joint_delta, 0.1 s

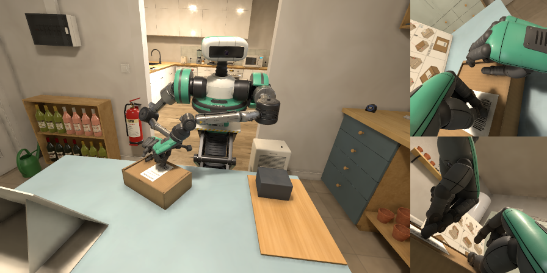R joints -5 50 -33 130 -74 -79 97, 451 -290 905, 80 -44 -41, 36 -20 91, 7, tips 15 31 124, 16 63 125, 7 43 74, -10 40 66, -21 39 59. L joints 94 2 -94 77 88 -48 -2, 470 -209 891, 1 -1 -100, -24 97 -1, 0, tips 8 -52 121, 19 -41 122, 6 -46 63, -10 -43 55, -22 -42 50. Torso joints 221. Base. Camera 1120 15 1341, -90 -7 -43, -10 99 4

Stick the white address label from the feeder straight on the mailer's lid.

R503497497489497503507512t501488502i500500500m500500500r500500500l500500499 L487474505446514493462500t508487495i501509495m500501499r500500500l500500500 B500500500
